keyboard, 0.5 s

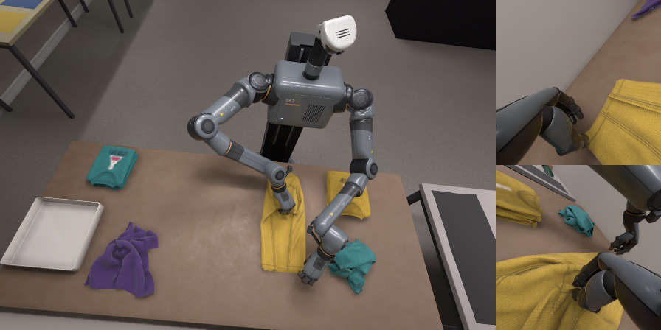R 250 1042 370, 0 100 -1, 54 -1 -84, 0, tips 17 44 121, 24 56 124, 6 54 124, -13 51 121. L 308 1020 98, -3 100 1, 49 0 87, 28, tips 17 -25 124, 26 -69 125, 6 -69 125, -15 -69 121. Base. Camera 1085, 6 87 49, 100 -7 0

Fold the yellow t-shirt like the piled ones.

R> d11 f10 w2 q1 thumb -3 -24 10 index 1 15 6 middle 0 9 3 ring -1 6 0 L> x1
